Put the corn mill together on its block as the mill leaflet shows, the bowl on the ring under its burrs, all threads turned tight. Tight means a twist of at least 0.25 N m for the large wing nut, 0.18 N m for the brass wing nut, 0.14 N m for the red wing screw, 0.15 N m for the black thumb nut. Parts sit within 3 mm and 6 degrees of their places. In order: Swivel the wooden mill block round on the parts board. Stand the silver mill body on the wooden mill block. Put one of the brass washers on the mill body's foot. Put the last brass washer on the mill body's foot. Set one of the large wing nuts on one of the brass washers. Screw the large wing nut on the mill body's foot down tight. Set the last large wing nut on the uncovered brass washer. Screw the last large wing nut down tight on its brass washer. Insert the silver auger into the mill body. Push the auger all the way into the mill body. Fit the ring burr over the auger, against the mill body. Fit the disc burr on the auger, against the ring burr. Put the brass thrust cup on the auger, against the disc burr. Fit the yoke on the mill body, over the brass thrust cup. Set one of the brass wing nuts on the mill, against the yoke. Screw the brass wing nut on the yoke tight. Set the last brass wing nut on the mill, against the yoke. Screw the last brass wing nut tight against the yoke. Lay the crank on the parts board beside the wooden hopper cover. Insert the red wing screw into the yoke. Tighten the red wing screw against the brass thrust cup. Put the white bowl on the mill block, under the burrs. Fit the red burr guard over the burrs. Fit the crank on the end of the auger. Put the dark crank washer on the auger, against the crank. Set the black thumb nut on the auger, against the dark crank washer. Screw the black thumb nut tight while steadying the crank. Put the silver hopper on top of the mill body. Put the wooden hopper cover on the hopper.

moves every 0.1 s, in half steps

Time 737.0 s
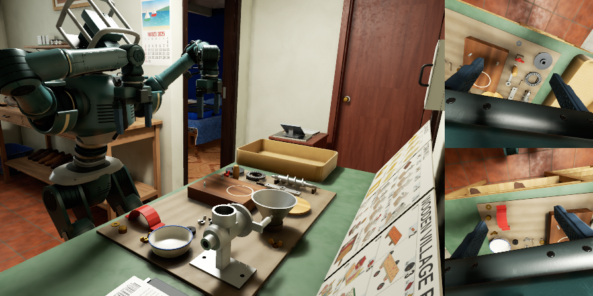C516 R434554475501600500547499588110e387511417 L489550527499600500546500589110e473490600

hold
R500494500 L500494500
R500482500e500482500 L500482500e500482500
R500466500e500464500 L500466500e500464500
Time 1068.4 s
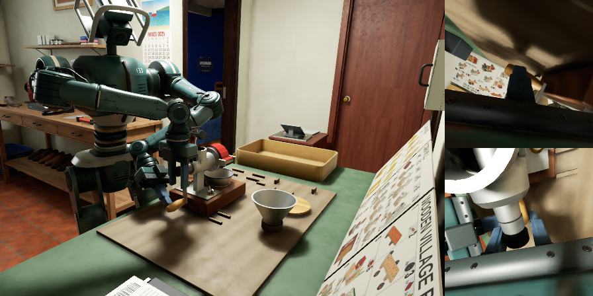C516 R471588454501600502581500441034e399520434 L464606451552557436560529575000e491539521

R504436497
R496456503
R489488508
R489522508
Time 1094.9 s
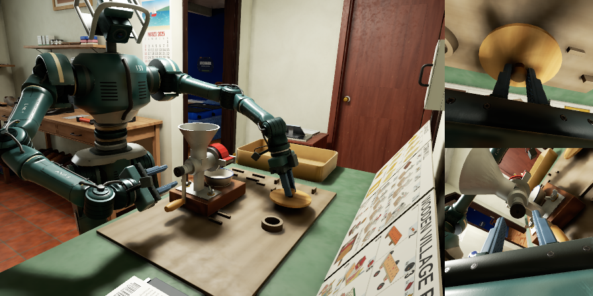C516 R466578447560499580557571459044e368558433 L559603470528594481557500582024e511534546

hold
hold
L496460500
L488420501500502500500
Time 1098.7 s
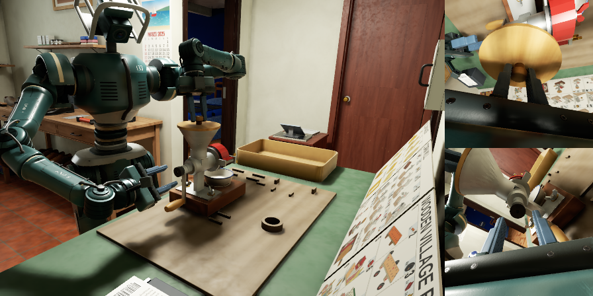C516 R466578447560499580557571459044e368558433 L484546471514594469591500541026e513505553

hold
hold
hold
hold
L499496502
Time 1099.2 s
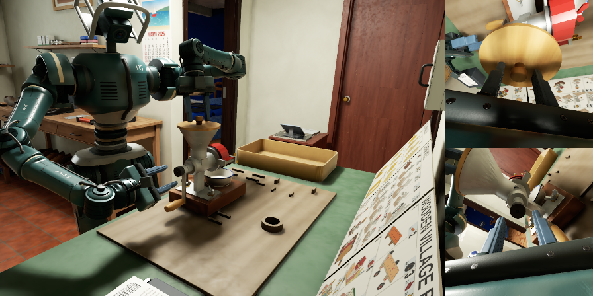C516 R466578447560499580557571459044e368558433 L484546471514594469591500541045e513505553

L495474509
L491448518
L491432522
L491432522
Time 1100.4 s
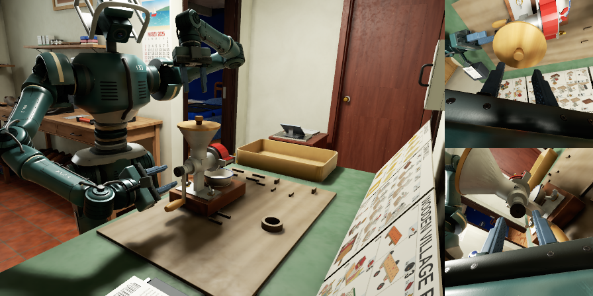C516 R465578446559499580557571459044e368558433 L481525478514594469591500541045e511494556

R462488447
R462488447501500498507
R462486447
R466488453500500500500
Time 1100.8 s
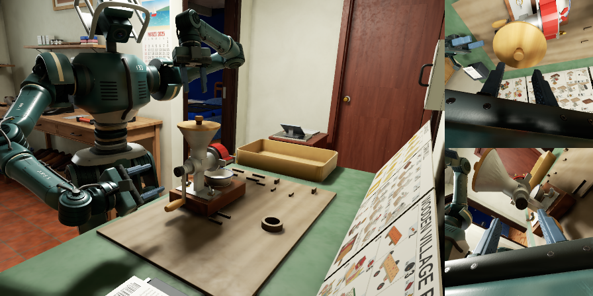C516 R457575435560498580557571459060e365555431 L481525478514594469591500541045e511494556

R478492468
hold
hold
hold
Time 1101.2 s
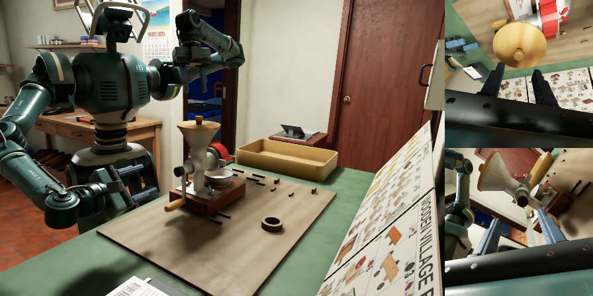C516 R455574431560498580557571459060e365554431 L481525478514594469591500541045e511494556

hold
hold
hold
hold
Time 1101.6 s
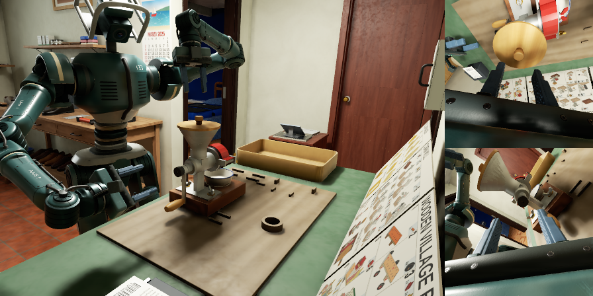C516 R455574431560498580557571459060e365554431 L481525478514594469591500541045e511494556

hold
hold
hold
hold
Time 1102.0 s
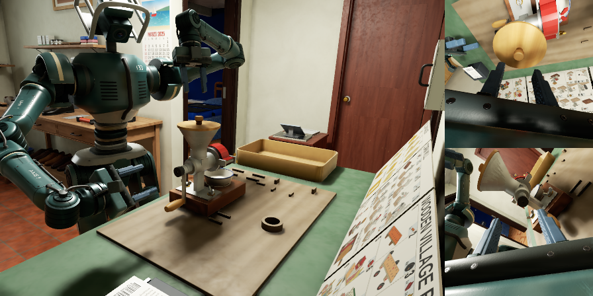C516 R455574431560498580557571459060e365554431 L481525478514594469591500541045e511494556

done
